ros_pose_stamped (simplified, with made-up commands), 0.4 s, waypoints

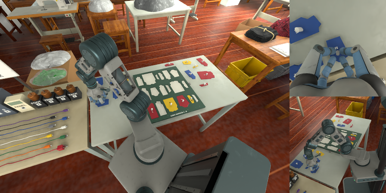R 544 -20 34, 0 0 -100, 22 98 0, 22, tips 0 -20 157, 20 0 157, 0 20 157, -21 0 157. Base. Head -48 54. Camera -11 109 722, 39 -44 -81, -74 -67 0
pose: {position: {x: 0.5444, y: -0.0202, z: 0.0337}, orientation: {x: -0.109, y: -0.994, z: 0.001, w: 0.002}}
gripper: {position: 0.0218}
thumb: {thumb_x: 0.0000, thumb_y: -0.0205, thumb_z: 0.1571}
index: {index_x: 0.0202, index_y: 0.0000, index_z: 0.1573}
middle: {middle_x: 0.0000, middle_y: 0.0203, middle_z: 0.1575}
ring: {ring_x: -0.0206, ring_y: 0.0000, ring_z: 0.1573}
base: {forward: 0.0000, left: 0.0000, turn_left: 0.000}
head: {pan: -0.837, tilt: 0.942}

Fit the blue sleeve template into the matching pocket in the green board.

pose: {position: {x: 0.5447, y: -0.0203, z: 0.0241}, orientation: {x: -0.109, y: -0.994, z: 0.001, w: 0.001}}
gripper: {position: 0.0085}
thumb: {thumb_x: 0.0000, thumb_y: -0.0139, thumb_z: 0.1572}
index: {index_x: 0.0125, index_y: 0.0000, index_z: 0.1574}
middle: {middle_x: 0.0000, middle_y: 0.0125, middle_z: 0.1575}
ring: {ring_x: -0.0126, ring_y: 0.0000, ring_z: 0.1573}
base: {forward: -0.0001, left: 0.0000, turn_left: 0.000}
